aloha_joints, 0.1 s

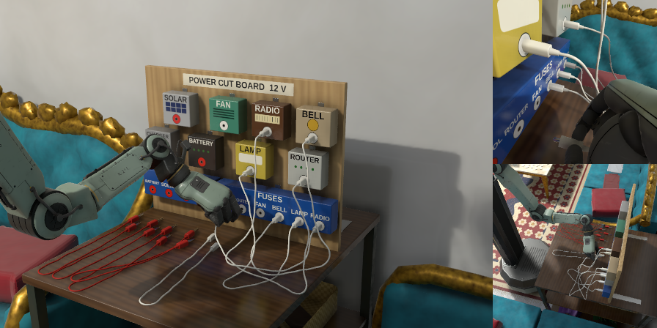R joints 2 21 82 -40 -80 99, 715 -150 81, 44 -5 -90, -5 -100 3, 0, tips 23 43 128, 25 68 130, 8 54 76, -14 52 67. Torso joints 645. Base. Camera -471 -949 694, 81 50 -31, 52 -85 -1
[0.031, 0.371, 1.427, -0.690, -1.399, 1.720, 0.00, 0.023, 0.043, 0.128, 0.025, 0.068, 0.130, 0.008, 0.054, 0.076, -0.014, 0.052, 0.067, 0.645, 0.000, 0.000, 0.000]

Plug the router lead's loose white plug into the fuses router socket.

[0.020, 0.416, 1.346, -0.720, -1.403, 1.784, 0.00, 0.025, 0.063, 0.118, 0.029, 0.048, 0.117, 0.008, 0.054, 0.076, -0.014, 0.052, 0.067, 0.645, 0.000, 0.000, 0.000]
